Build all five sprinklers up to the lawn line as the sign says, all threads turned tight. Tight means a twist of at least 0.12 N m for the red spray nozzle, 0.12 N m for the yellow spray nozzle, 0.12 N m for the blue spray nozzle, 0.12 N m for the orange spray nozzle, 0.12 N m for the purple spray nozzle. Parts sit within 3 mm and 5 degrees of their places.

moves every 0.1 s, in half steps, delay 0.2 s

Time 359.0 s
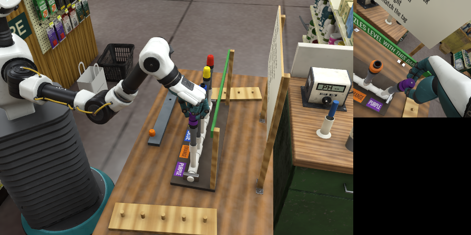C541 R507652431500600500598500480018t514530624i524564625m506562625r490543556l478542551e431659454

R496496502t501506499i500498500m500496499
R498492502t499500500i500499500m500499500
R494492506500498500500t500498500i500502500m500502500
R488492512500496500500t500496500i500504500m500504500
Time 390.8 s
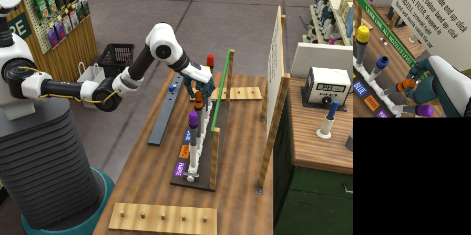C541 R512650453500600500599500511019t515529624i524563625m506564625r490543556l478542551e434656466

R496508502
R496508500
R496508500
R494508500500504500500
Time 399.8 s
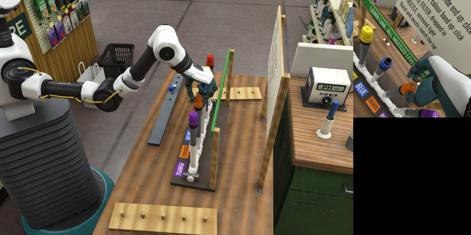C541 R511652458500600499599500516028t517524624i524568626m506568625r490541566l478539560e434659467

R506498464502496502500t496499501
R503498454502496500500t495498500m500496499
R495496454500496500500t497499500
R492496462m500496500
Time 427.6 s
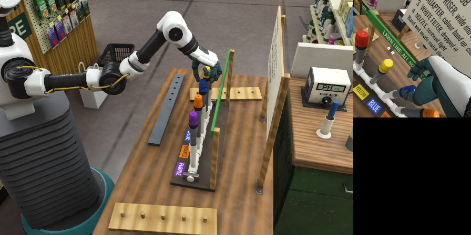C541 R518651480499600499600501506027t517527624i523568625m506569625r490541566l478539560e436655486

R500494468502496500500t498497500
R501496458500498502500m500496499
R493496458500498500500m500495499
R486494462500496500500i500499500m500496499
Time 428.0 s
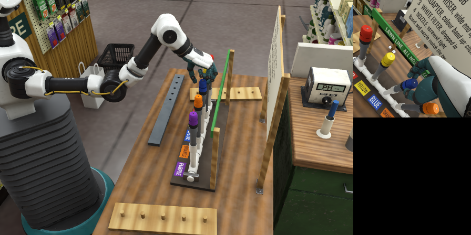C541 R516651475499600500600501509029t516526624i524570625m506571626r490541566l478539560e436657481

R504496480i500496500m500499500
R536496506i500493499m500501500
R542496525500498500500
R516496526498496500500i500499500
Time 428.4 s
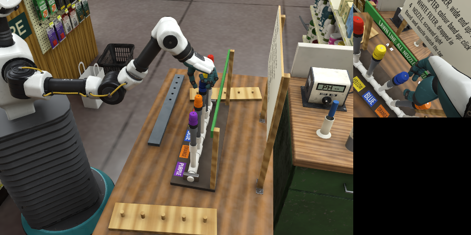C541 R519651471499600500599501510027t516525624i524569625m506568625r490541566l478539560e436653480

R492496522498496498500i500501500
R488498526500496498500
R496498530t504503500
R506498530500498500500t505505500
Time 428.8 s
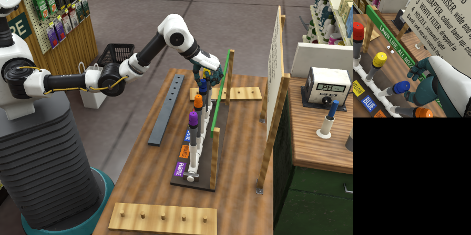C541 R520651475499600499599501513031t512522624i524568625m506568625r490541566l478539560e436651483

R494498526500498500500t505508499
R462498518500496500500t504511499
R446498505t502510499
R468496488500496498500t499501500
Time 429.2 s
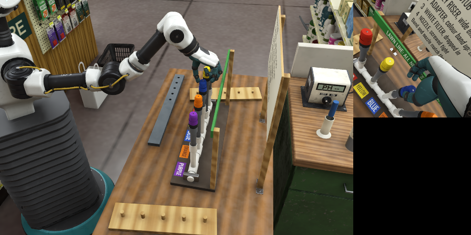C541 R518651480499600499599501515027t517526624i524568625m506568625r490541566l478539560e436654485

R496494474t498498500
R506496462500498500500t498497500
R499496458502498502500t499498500m499495499
R491496460
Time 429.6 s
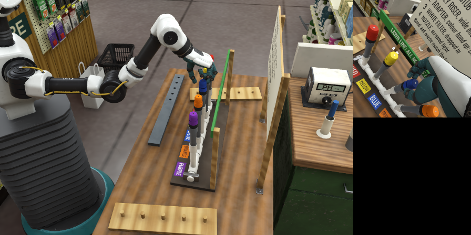C541 R516651476500600499599501517028t516526624i524568625m507571626r490541566l478539560e436657481

R498496472500498500500i499497500
R524496498i498494499m500501500
R542496521500496500500i499494499
R524496530i500498500
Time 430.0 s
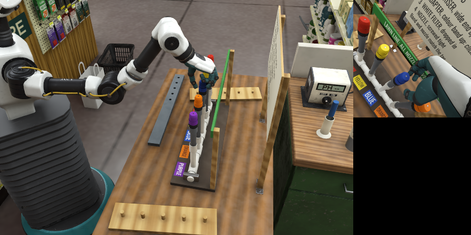C541 R518651470499600500598501518028t515526624i524569625m506568625r490541566l478539560e436653478

R498496524498496498500i500500501
R486498522
R490498528500496498500t504502500i500501500
R498498532t505503500
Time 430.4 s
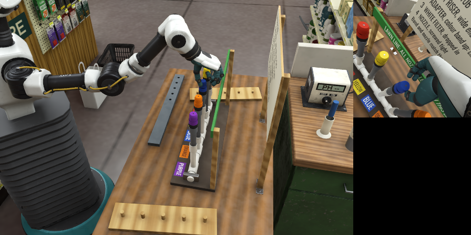C541 R521651474499600499598501521030t511523624i524568626m506569625r490541566l478539560e436650481

R500498530t506506500
R474498520500498500500
R448498507500496500500t503510499
R458498491t500504499
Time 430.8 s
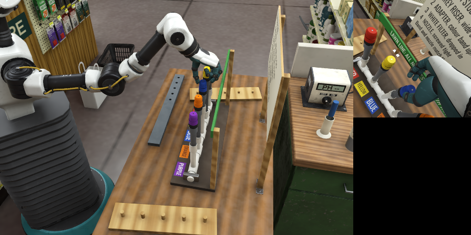C541 R519651480499600499597501522030t516524625i524569625m506569625r490541566l478539560e436653483

R488494480502498500500t499499500
R506496468500498502500t498498500
R507496460500496500500m500495499
R499496458t499499500m500494499
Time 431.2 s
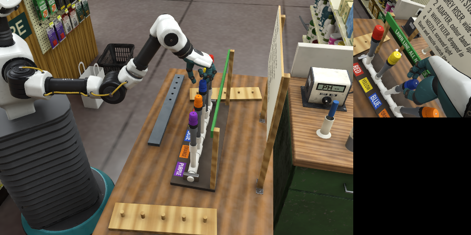C541 R516651476499600499597501525029t516526624i524569626m506572626r490541566l478539560e436656480

R494496462500498500500
R512496486i499495499m500500501
R538496516500498500500i499493499m500501500
R534496534500496500500
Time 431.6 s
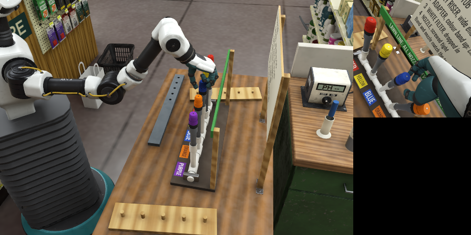C541 R517652470499600500596501526028t515525624i524571626m506567625r490541566l478539560e436653476

R508496530i500499500m500501500
R486496522500496498500i500501500
R484498524
R490498528500496500500t506502500
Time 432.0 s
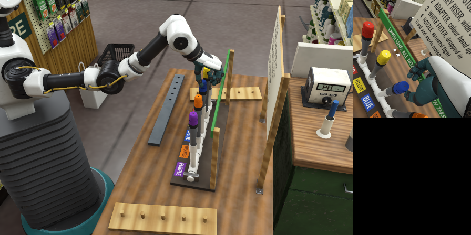C541 R521651474499600500596501528029t510524624i523567625m506568625r490541566l478539560e436648480

R498496534t508502501
R486496530t512503501
R456498523502498500500t515505501
R444500511500496500500t517508500
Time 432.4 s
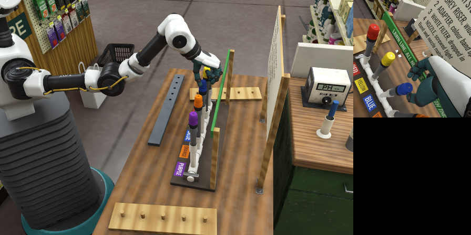C541 R520651477499600499595501530033t505520624i523568625m506568625r490541566l478539560e436650482

R472496488t504504499
R502496472500498500500t497500499
R514496462502498500500t495498500
R509496454502498500500t496498500m499497499
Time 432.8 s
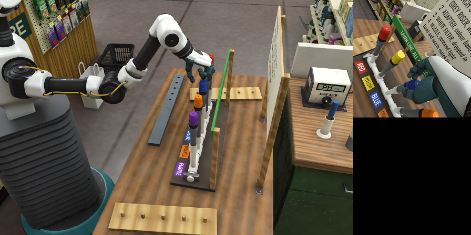C541 R515652478499600499594501533027t519527624i523568625m507571626r490541566l478539560e436656479

R497496456500498500500m499496498
R500496470m500498499
R522498498500498500500i499494499
R540496523i499492499m500501501
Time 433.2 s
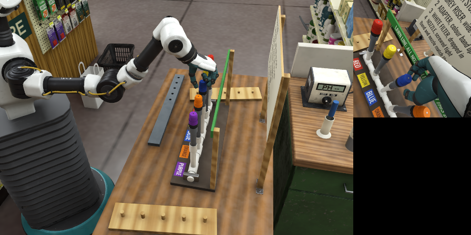C541 R517652470499600500594501534029t515525624i524572626m506568625r490541566l478539560e436652475

R524496534500496498500i500497500
R494496528i500501500
R482498522498498498500
R482496524500496500500i500501500
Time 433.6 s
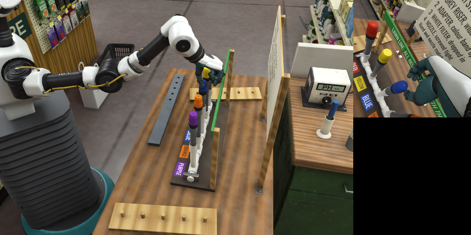C541 R521652474499600500593501536028t510525624i524568625m506569626r490541566l478539560e436646479

R480496516t507500501
R478496504500496500500t510499501
R480496500t513498502
Rt509500501
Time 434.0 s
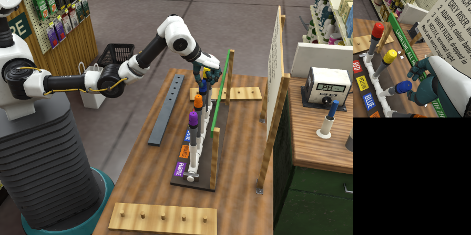C541 R519652475499600500592501538028t512525624i524568625m506569626r490541566l478539560e436650479

Rt501500500
Rt497500499
Rt496500499
hold
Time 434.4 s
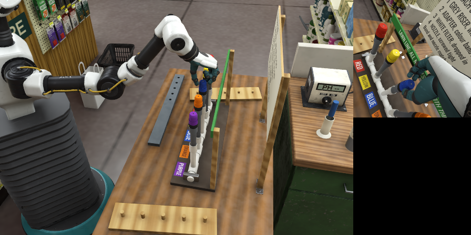C541 R518652476499600499592501539028t517525624i524568625m506569626r490541566l478539560e436651479

hold
hold
R496496500
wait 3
R494500500500502500500t499504500i500496500m500495500
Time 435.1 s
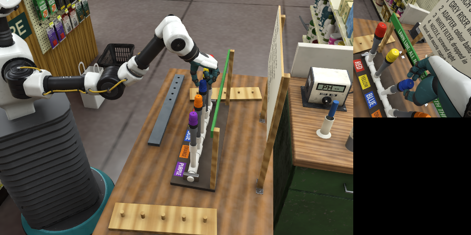C541 R518652475499600500592501539028t516525624i524568625m506569626r490541566l478539560e436651478

R494504502m500494500
R496504502500502500500t500504500i500495500m500494499
R496498500500504500500t500504500i500495500m500494499
R496498500500506500500t500499500i499500500m500495500
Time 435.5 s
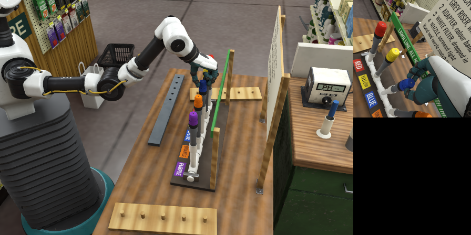C541 R518653475499600500593501538021t515528624i524565625m506563625r490541566l478539560e436652478

R496498502500510500500t501505499i499497499m500498499
R496498502500520500500t502517495i499491497m500493496r500500498l501501498
R496498500500530500500t503528489i498486495m499488493r500500497
R496496500500536498500t503525491i498488496m499489495r500500497l501500497
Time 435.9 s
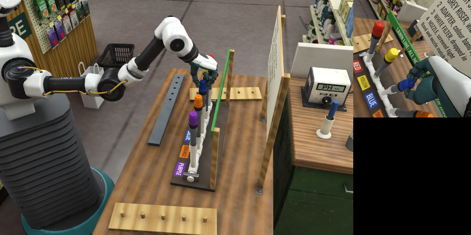C541 R518653475499600500596501527018t514529624i524563625m507562625r490541565l479539559e436654479

R496496502500538498500t504525491i498487496m499488495r500500497l501500497
R496496500500538500500t507528489i498486495m500486494r500500497
R498496500498536500500r500500497l500500498
R496496500498528500500t509529489m499485493r500500497l500500498
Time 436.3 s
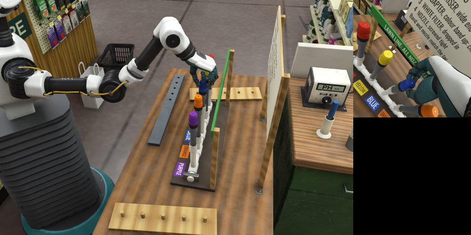C541 R518653475499600500600501505016t511530623i525562625m506562625r490540561l479540555e436657482

R496496500500518500500t510529488l500500498
R496496500500514500500r500501497l500501498
R496496500500514500500
R498496500500512500500
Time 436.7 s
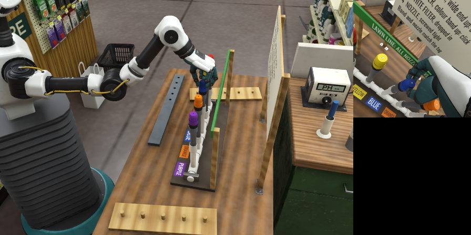C541 R518653475499600500599501489015t511531623i525561625m506562625r490541558l479540553e436657485

R496496500500498500500t512529489i496486495r500501499l500501499
hold
R496496500
Rt513529488r499501499
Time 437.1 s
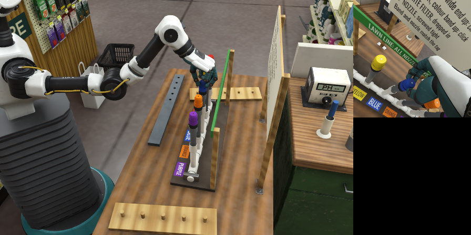C541 R518653475499600500599501489015t511531623i525562625m506561625r490542557l478541552e436657485

hold
Rt510522492i497489496m500489495
R496496502t503508498i499496499m500496499r501500500
Rt500499500i500501500m500501500
Rt500497500i500503500m499503500
R496492502t501496500i500505500m500504500
R496476502t503484500i501517500m500517500r500498504l500499501
R496456502t504481501i499520500m500520500r499499504l500498505
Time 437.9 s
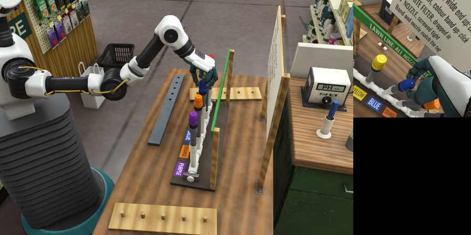C541 R518653475499600500599501488023t510527624i525565625m506565625r491542556l478541551e436657485

R494428502t503486501i499515500m500515500r499499507l500499504
R494412502500500498500t502494500i499506500
R494416502m500501500r500499505l500500502
R496440502r500500502
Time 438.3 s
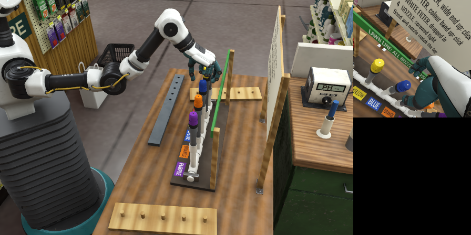C541 R518643475499600500599501488059t514510625i524584625m506584626r490541562l478540555e436644488

R496466500r500500502
Rl501500502
hold
hold
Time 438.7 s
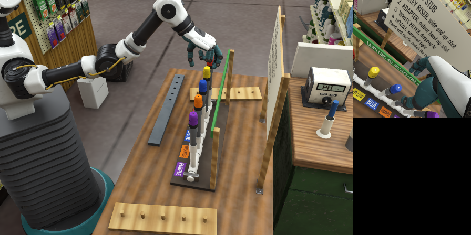C541 R518633476500600500599500488060t515509624i524585625m506584626r490540566l478540557e434635489

R496496502l500499501
hold
hold
hold
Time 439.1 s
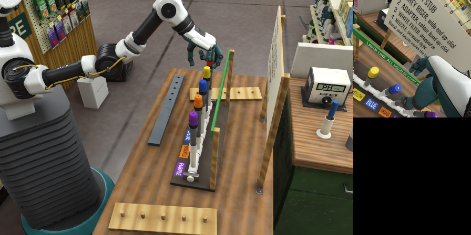C541 R518633476500600500599500488060t515509624i524585625m506584626r490540566l479539559e434635489

hold
hold
hold
hold
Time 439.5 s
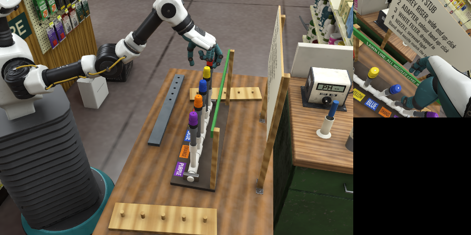C541 R518633476500600500599500488060t515509624i524585625m506584626r490540566l478539559e434635489

hold
hold
hold
hold
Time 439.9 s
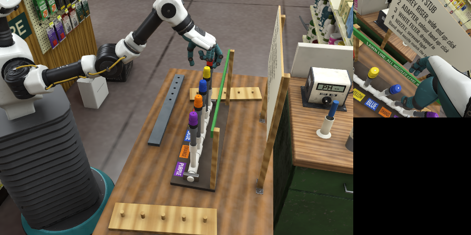C541 R518633476500600500599500488060t515509624i524585625m506584626r490540566l478539559e434635489

done
